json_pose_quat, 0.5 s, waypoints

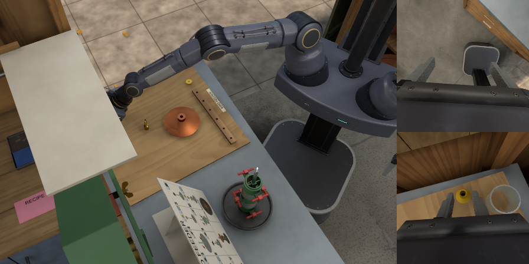R 612 -706 55, 50 -44 -74, -66 -75 0, 36. L 423 280 301, 0 0 -100, 0 -100 0, 110. Base. Camera 1114 30 1306, -45 -27 -85, -53 85 0
{"right": {"position": [0.612, -0.706, 0.055], "rotation": [0.125, 0.874, -0.330, 0.335], "gripper": 0.036}, "left": {"position": [0.423, 0.280, 0.301], "rotation": [0.000, -1.000, 0.000, 0.001], "gripper": 0.110}, "base": [0.000, 0.000, 0.000]}

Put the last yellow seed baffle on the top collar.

{"right": {"position": [0.624, -0.717, 0.036], "rotation": [0.126, 0.873, -0.333, 0.333], "gripper": 0.000}}
